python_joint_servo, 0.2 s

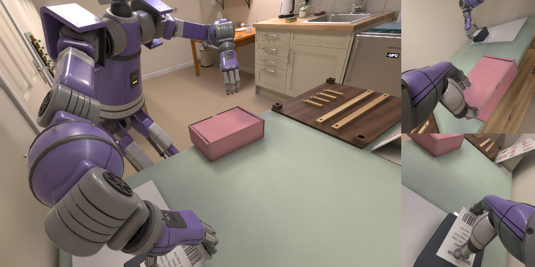R joints 85 49 -29 33 74 -89 -85, 531 -509 874, -11 -18 -98, 52 83 -21, 87, tips 16 -1 124, 21 104 125, 4 96 125, -13 97 122. L joints 81 56 -60 125 74 -58 0, 433 82 947, 4 -8 -100, -46 88 -9, 52, tips 15 -13 124, 22 -80 126, 4 -80 125, -12 -81 121. Torso joints 426. Base. Camera 696 -632 1261, -42 71 -56, 90 42 -14
right.servo_j([1.482, 0.853, -0.498, 0.584, 1.286, -1.551, -1.478])
right.gripper.move(0.087)
right.move_thumb(0.016, -0.001, 0.124)
right.move_index(0.021, 0.104, 0.125)
right.move_middle(0.004, 0.096, 0.125)
right.move_ring(-0.013, 0.097, 0.122)
left.servo_j([1.418, 0.974, -1.051, 2.181, 1.291, -1.017, 0.003])
left.gripper.move(0.052)
left.move_thumb(0.015, -0.013, 0.124)
left.move_index(0.022, -0.080, 0.126)
left.move_middle(0.004, -0.080, 0.125)
left.move_ring(-0.012, -0.081, 0.121)
torso.move(0.426)
base.move(0.000, 0.000, 0.000)

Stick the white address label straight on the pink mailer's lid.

right.servo_j([1.477, 0.857, -0.495, 0.604, 1.288, -1.557, -1.464])
right.gripper.move(0.078)
right.move_thumb(0.015, 0.005, 0.124)
right.move_index(0.021, 0.103, 0.125)
right.move_middle(0.004, 0.091, 0.125)
right.move_ring(-0.013, 0.092, 0.122)
